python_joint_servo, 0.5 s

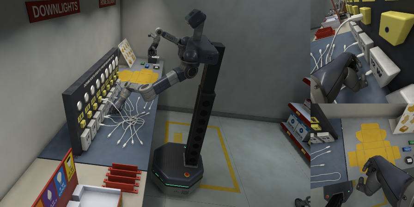R joints 92 88 -68 101 97 -100 54, 357 -387 302, -27 51 -82, 69 -49 -53, 10, tips 17 29 106, 18 65 108, 6 43 75, -10 41 66, -21 39 59. L joints 27 64 -103 73 25 -88 157, 594 220 41, 47 -3 -88, -5 -100 0, 10, tips 18 -29 107, 18 -65 108, 7 -44 74, -10 -40 66, -21 -39 59. Torso joints 643. Base. Camera 227 1400 850, 3 -86 -50, -99 -8 8
right.servo_j([1.612, 1.542, -1.181, 1.765, 1.697, -1.739, 0.941])
right.gripper.move(0.010)
right.move_thumb(0.017, 0.029, 0.106)
right.move_index(0.018, 0.065, 0.108)
right.move_middle(0.006, 0.043, 0.075)
right.move_ring(-0.010, 0.041, 0.066)
right.move_little(-0.021, 0.039, 0.059)
left.servo_j([0.472, 1.125, -1.800, 1.266, 0.445, -1.536, 2.742])
left.gripper.move(0.010)
left.move_thumb(0.018, -0.029, 0.107)
left.move_index(0.018, -0.065, 0.108)
left.move_middle(0.007, -0.044, 0.074)
left.move_ring(-0.010, -0.040, 0.066)
left.move_little(-0.021, -0.039, 0.059)
torso.move(0.643)
base.move(0.000, 0.000, 0.000)

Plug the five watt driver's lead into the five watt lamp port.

right.servo_j([1.611, 1.542, -1.181, 1.764, 1.697, -1.739, 0.941])
right.gripper.move(0.009)
right.move_thumb(0.018, 0.030, 0.106)
right.move_index(0.017, 0.065, 0.108)
right.move_middle(0.006, 0.043, 0.074)
right.move_ring(-0.010, 0.040, 0.066)
left.servo_j([0.455, 1.115, -1.797, 1.229, 0.438, -1.519, 2.740])
